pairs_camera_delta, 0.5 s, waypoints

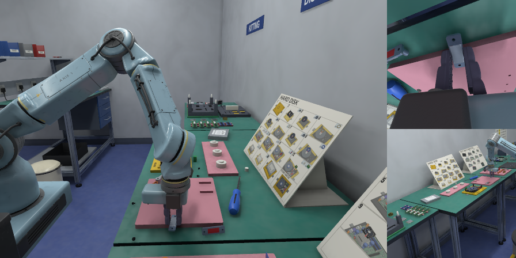R -42 222 563, 0 96 29, -100 -2 7, 16. Base. Camera 1219, 0 -96 -29

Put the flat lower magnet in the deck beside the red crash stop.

position x=-6 y=-54 z=+34 rotation rx=-0.1 ry=-11.9 rz=-3.4 grip=-16
